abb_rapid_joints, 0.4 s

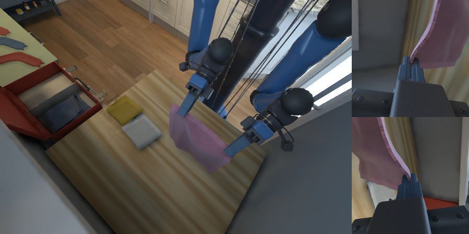R joints -44 10 133 -29 -95 -64, 489 30 1037, 80 10 -60, 60 -1 80, 3. L joints 11 -1 147 19 -94 -95, 491 219 1035, 78 -18 -60, -61 0 -80, 4. Torso joints 626. Base. Camera 731 136 1483, -42 -22 -88, -65 75 12
T_ROB_R: MoveAbsJ [-43.9,10.1,132.7,-28.9,-94.9,-63.8], vmax, fine, tool0;
T_ROB_R: g_MoveTo 2.8;
T_ROB_L: MoveAbsJ [10.7,-1.0,146.6,19.1,-94.3,-95.2], vmax, fine, tool0;
T_ROB_L: g_MoveTo 4.4;
Set_torso [626.3];
Set_base [0.0,0.0,0.0];

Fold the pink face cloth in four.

T_ROB_R: MoveAbsJ [-43.9,10.1,132.7,-28.8,-95.0,-63.9], vmax, fine, tool0;
T_ROB_R: g_MoveTo 0.0;
T_ROB_L: g_MoveTo 0.1;
